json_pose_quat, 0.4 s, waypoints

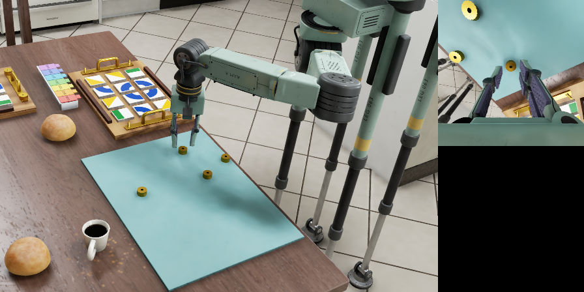R 618 -42 55, 0 0 -100, 84 -55 0, 34. Base. Camera 1369 1023 986, -51 -63 -59, -82 57 11
{"arm": {"position": [0.618, -0.042, 0.055], "rotation": [0.002, 0.880, 0.474, -0.001], "gripper": 0.034}, "base": [0.000, 0.000, 0.000]}

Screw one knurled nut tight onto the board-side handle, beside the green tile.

{"arm": {"position": [0.618, -0.042, 0.032], "rotation": [0.001, 0.881, 0.474, 0.000]}}
